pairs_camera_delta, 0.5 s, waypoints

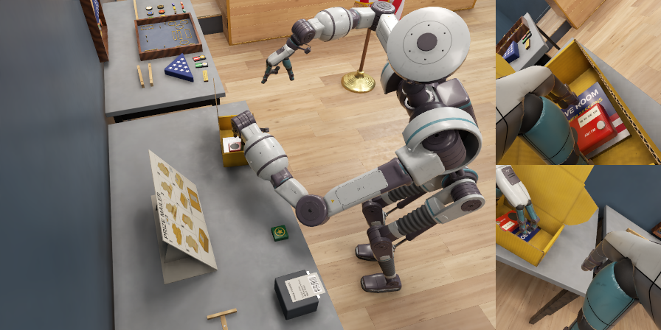R 139 -412 1901, 2 69 72, -99 11 -8, 83, tips 21 -14 152, 22 124 154, 8 54 93. L -34 -96 1827, -11 70 71, 12 72 -69, 116, tips 21 12 152, 30 -122 156, 6 -127 155. Base. Camera 1303, -2 -69 -72

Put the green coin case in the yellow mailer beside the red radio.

R: position x=+0 y=+0 z=+0 grip=+1 index index_x=+0 index_y=+5 index_z=-2 middle middle_x=+0 middle_y=+0 middle_z=+1 | L: position x=+2 y=-59 z=-77 rotation rx=+0.1 ry=-1.5 rz=-1.4 grip=-1 thumb thumb_x=+0 thumb_y=-1 thumb_z=+0 index index_x=+0 index_y=-5 index_z=-2 middle middle_x=+0 middle_y=+0 middle_z=-1 | base forward=+0 left=+0 turn_left=+0.0
